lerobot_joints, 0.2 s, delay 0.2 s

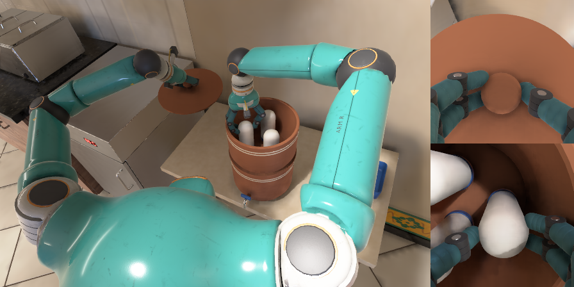R joints 113 43 -95 90 109 -76 -44, 481 -57 325, -1 0 -100, -34 94 0, 41, tips 0 -29 145, 12 29 146, -12 28 146. L joints 83 61 -54 109 -122 78 -33, 591 156 413, 66 -11 -74, -17 -99 -1, 27, tips 0 23 145, 12 -21 145, -12 -21 146. Torso joints 473. Base. Camera -101 -178 932, 61 25 -75, 22 -96 -14
{"right_j1.pos": 113.3, "right_j2.pos": 43.3, "right_j3.pos": -94.7, "right_j4.pos": 90.1, "right_j5.pos": 108.9, "right_j6.pos": -75.9, "right_j7.pos": -43.8, "right_grip.pos": 32, "right_thumb_x.pos": 0.0, "right_thumb_y.pos": -29.2, "right_thumb_z.pos": 144.6, "right_index_x.pos": 11.5, "right_index_y.pos": 29.0, "right_index_z.pos": 146.1, "right_middle_x.pos": -11.5, "right_middle_y.pos": 28.1, "right_middle_z.pos": 146.3, "left_j1.pos": 83.5, "left_j2.pos": 60.8, "left_j3.pos": -53.7, "left_j4.pos": 109.5, "left_j5.pos": -121.8, "left_j6.pos": 78.2, "left_j7.pos": -33.1, "left_grip.pos": 22, "left_thumb_x.pos": 0.0, "left_thumb_y.pos": 23.2, "left_thumb_z.pos": 145.1, "left_index_x.pos": 11.5, "left_index_y.pos": -20.8, "left_index_z.pos": 144.9, "left_middle_x.pos": -11.5, "left_middle_y.pos": -21.4, "left_middle_z.pos": 145.6, "t1.pos": 473.3, "forward.pos": 0.0, "left.pos": 0.0, "turn_left.pos": 0.0}

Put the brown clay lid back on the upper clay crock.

{"right_j1.pos": 117.6, "right_j2.pos": 42.5, "right_j3.pos": -100.9, "right_j4.pos": 90.4, "right_j5.pos": 112.7, "right_j6.pos": -71.9, "right_j7.pos": 6.6, "right_grip.pos": 21, "right_thumb_x.pos": 0.0, "right_thumb_y.pos": 3.4, "right_thumb_z.pos": 130.4, "right_index_x.pos": 11.5, "right_index_y.pos": 2.9, "right_index_z.pos": 138.1, "right_middle_x.pos": -11.5, "right_middle_y.pos": 2.2, "right_middle_z.pos": 137.8, "left_j1.pos": 83.6, "left_j2.pos": 61.0, "left_j3.pos": -53.6, "left_j4.pos": 109.7, "left_j5.pos": -121.5, "left_j6.pos": 78.4, "left_j7.pos": -33.1, "left_grip.pos": 10, "left_thumb_x.pos": 0.0, "left_thumb_y.pos": -7.8, "left_thumb_z.pos": 130.1, "left_index_x.pos": 11.5, "left_index_y.pos": 4.3, "left_index_z.pos": 133.9, "left_middle_x.pos": -11.5, "left_middle_y.pos": -0.3, "left_middle_z.pos": 137.6, "t1.pos": 473.7, "forward.pos": 0.1, "left.pos": 0.0, "turn_left.pos": 0.0}
